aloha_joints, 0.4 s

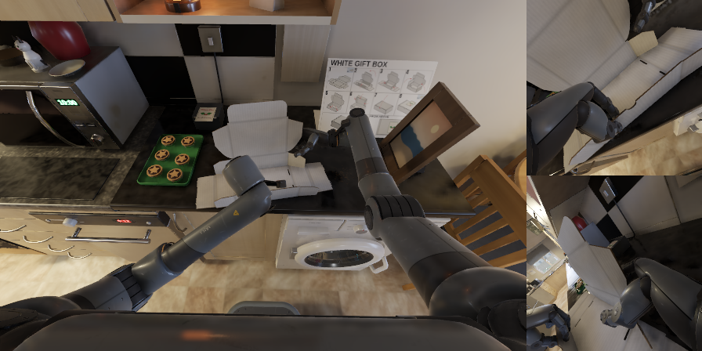R joints 45 15 7 48 84 -90 -4, 632 -94 94, -54 79 -29, 83 55 -7, 52, tips 17 13 123, 27 82 125, 6 81 124, -13 40 67. L joints 16 19 -47 119 0 -98 59, 464 37 49, -13 -2 -99, -99 -7 13, 0, tips 17 -37 123, 24 -51 123, 6 -49 122, -14 -43 56. Torso joints 756. Base. Head 1 52. Camera 123 2 590, 61 1 -79, 1 -100 0
[0.279, 0.338, -0.826, 2.079, 0.004, -1.711, 1.021, 0.00, 0.017, -0.037, 0.123, 0.024, -0.051, 0.123, 0.006, -0.049, 0.122, -0.014, -0.043, 0.056, 0.781, 0.258, 0.126, 0.833, 1.472, -1.566, -0.063, 0.54, 0.017, 0.013, 0.123, 0.027, 0.082, 0.125, 0.006, 0.081, 0.124, -0.013, 0.040, 0.067, 0.756, 0.000, 0.000, 0.000, 0.014, 0.914]

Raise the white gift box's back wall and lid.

[0.272, 0.340, -0.833, 2.055, 0.007, -1.693, 1.023, 0.00, 0.020, -0.067, 0.109, 0.023, -0.038, 0.117, 0.006, -0.038, 0.116, -0.013, -0.043, 0.057, 0.615, 0.275, 0.041, 1.228, 1.360, -1.573, -0.066, 0.53, 0.017, 0.013, 0.123, 0.027, 0.080, 0.124, 0.006, 0.081, 0.124, -0.013, 0.040, 0.067, 0.755, 0.000, 0.000, 0.000, 0.014, 0.914]
